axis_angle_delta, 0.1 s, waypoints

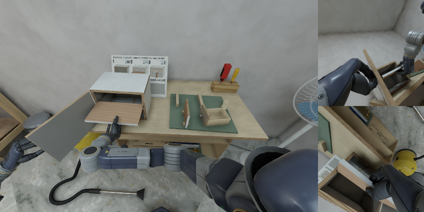R 570 35 118, 91 -33 24, 21 -12 -97, 5, tips 15 35 124, 20 53 125, 4 57 125, -12 57 121, -27 59 108. L 537 339 114, 41 -86 -29, -13 26 -96, 8, tips 20 -35 123, 20 -55 125, 4 -59 127, -12 -50 122, -28 -52 109. Base. Head -20 43. Camera 111 -26 598, 69 -25 -68, -34 -94 0

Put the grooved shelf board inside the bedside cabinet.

right position: 2.9 -1.3 0.1; rotation: 0.11 -0.94 -0.33 0.3; gripper: 0.0; thumb: 0.2 2.0 -0.8; index: 0.0 -0.8 -0.3; middle: 0.1 -0.9 -0.4; ring: 0.0 -0.1 -0.1; little: 0.0 0.1 0.0
left position: 0.1 -0.1 -0.2; rotation: 0.86 -0.51 0.00 0.5; gripper: 0.0; thumb: -0.8 -0.9 -0.3; index: 0.0 0.7 -0.2; middle: 0.0 0.9 -0.4; ring: 0.0 0.0 0.0; little: 0.0 -0.1 0.0
base: 0.0 0.0 0.0
head: 0.2 0.0
